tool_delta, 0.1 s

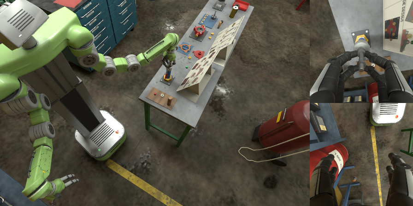R -458 1046 17, 0 100 0, 65 0 76, 126, tips 18 -74 147, 18 74 147, -18 74 147, -18 -74 147. L 136 1053 893, 0 100 0, 73 0 -68, 11, tips 18 13 146, 18 -13 146, -18 -5 143, -18 5 143. Base. Camera 1261, 3 88 47, 100 -3 0

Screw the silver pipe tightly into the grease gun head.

R500500500500500500500 L500500500500500500489t501494498i500509496m500506498r500494498 B500500500
